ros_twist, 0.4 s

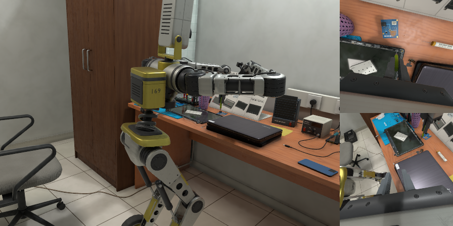R 379 -55 997, 0 71 -71, 100 0 0, 30. L 585 238 859, -1 2 -100, 17 -98 -2, 10. Base. Camera -632 -1185 1320, 48 83 -29, 87 -49 4

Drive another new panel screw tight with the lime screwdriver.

right_twist: {linear: {x: 0.000, y: 0.000, z: 0.000}, angular: {x: 0.00, y: 0.00, z: 0.00}}
right_gripper: {position: 0.030}
left_twist: {linear: {x: 0.001, y: 0.002, z: 0.000}, angular: {x: 0.01, y: 0.02, z: -0.87}}
left_gripper: {position: 0.000}
cmd_vel: {linear: {x: 0.000, y: 0.000}, angular: {z: 0.000}}
